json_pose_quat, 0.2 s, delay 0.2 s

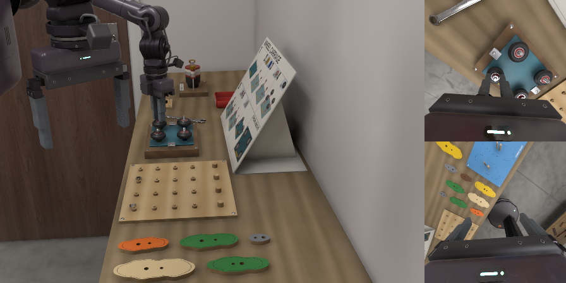R 373 -260 312, 0 0 -100, -74 -68 0, 110. L 359 462 63, 0 0 -100, 68 -73 0, 19. Base. Camera 589 -914 571, -5 92 -39, 100 4 -2
{"right": {"position": [0.373, -0.260, 0.312], "rotation": [0.002, 0.916, -0.402, 0.000], "gripper": 0.110}, "left": {"position": [0.359, 0.462, 0.063], "rotation": [0.000, 0.931, 0.364, 0.001], "gripper": 0.019}, "base": [0.000, 0.000, 0.000]}

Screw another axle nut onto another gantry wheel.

{"right": {"position": [0.373, -0.261, 0.312]}, "left": {"position": [0.360, 0.462, 0.063], "rotation": [0.000, 0.692, 0.722, 0.000]}}
